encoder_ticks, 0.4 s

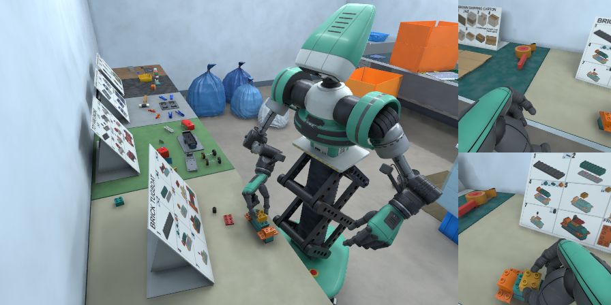R joints 37 11 -54 110 6 -73 84, 474 133 77, 9 60 -79, 99 -15 -1, 14, tips 15 26 124, 15 66 125, 7 45 63, -11 43 56, -22 42 51. L joints -17 29 53 132 70 -80 29, 372 398 154, 26 -55 -80, -91 -42 0, 33, tips 15 -14 125, 15 -80 125, 7 -44 74, -10 -40 66, -21 -40 59. Torso joints 232. Base. Camera 955 679 754, -46 -72 -51, -84 54 0
2470,2167,1430,3297,2115,1220,3006,14,15,26,124,15,66,125,7,45,63,-11,43,56,-22,42,51,1851,2375,2650,3549,2849,1135,2376,33,15,-14,125,15,-80,125,7,-44,74,-10,-40,66,-21,-40,59,232,0,0,2048

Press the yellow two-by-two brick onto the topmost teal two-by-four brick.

2466,2165,1426,3287,2109,1230,3007,0,17,57,112,21,34,111,7,44,63,-11,43,56,-22,42,51,1852,2376,2649,3548,2848,1135,2377,33,16,-14,124,15,-80,125,7,-44,74,-10,-40,66,-22,-40,58,231,0,0,2048
